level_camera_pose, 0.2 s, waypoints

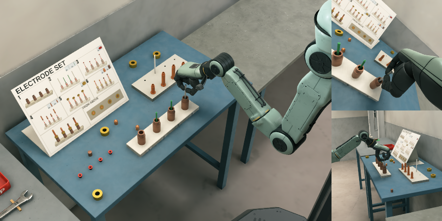R 82 1285 1288, -8 99 7, -73 -11 68, 0, tips 22 44 128, 25 64 130, 8 54 76, -14 52 68. Base. Camera 1402, 0 74 68, 100 0 0
R520821572492599507427489568000t500500500i500500500m500500500r500500500 B500500500

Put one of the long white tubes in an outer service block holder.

Rt501498500i500502500m500499501r500499501
